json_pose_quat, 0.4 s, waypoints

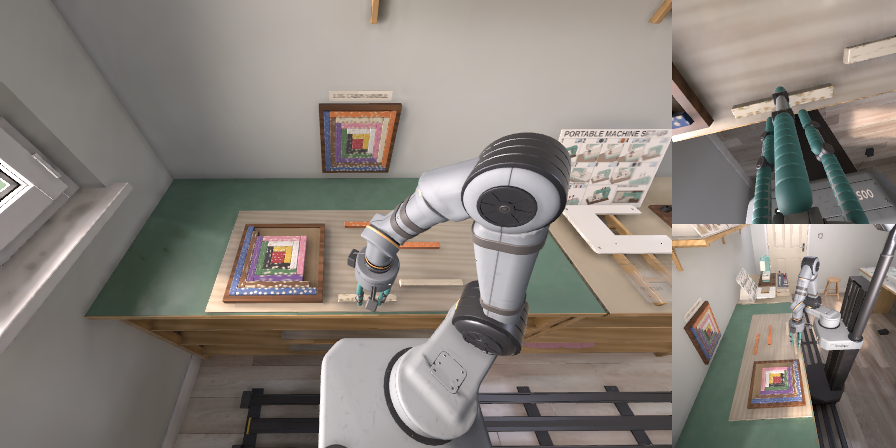R 297 71 845, 0 0 -100, 51 -86 0, 48. Base. Head 0 50. Camera 16 168 1519, 64 0 -77, 0 -100 0
{"arm": {"position": [0.297, 0.071, 0.845], "rotation": [0.001, 0.965, 0.262, -0.003], "gripper": 0.048}, "base": [0.000, 0.000, 0.000], "head": [0.001, 0.881]}

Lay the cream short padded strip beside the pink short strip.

{"arm": {"position": [0.298, 0.073, 0.835], "gripper": 0.028}}
